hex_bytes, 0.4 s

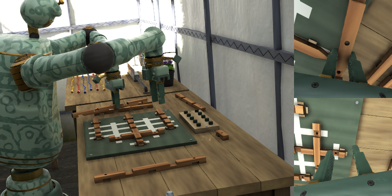R 3 360 1521, 1 100 0, 48 -1 -88, 37. L -183 462 1921, 1 100 0, -41 0 91, 21. Base. Camera 515, -2 23 97, 99 10 0

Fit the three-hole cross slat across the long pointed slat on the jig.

7FF7FB7FD800800800AA4801805800800800800FFF8277AF7C4
